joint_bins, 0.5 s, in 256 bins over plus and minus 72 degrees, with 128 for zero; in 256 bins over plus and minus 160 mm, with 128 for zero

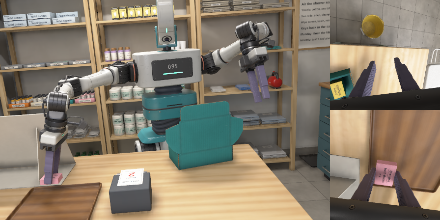R joints 83 52 -80 51 71 -93 102, 538 -564 75, -6 -23 -97, 97 -25 0, 44. L joints 122 33 -111 84 99 -75 -41, 607 189 265, 41 0 -91, 91 0 41, 46. Torso joints 401. Base. Camera 1543 -413 497, -94 24 -23, 26 96 -7

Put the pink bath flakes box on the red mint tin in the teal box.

125 138 130 161 129 126 125 71 128 128 128 128 128 128 128 91 128 128 128 128
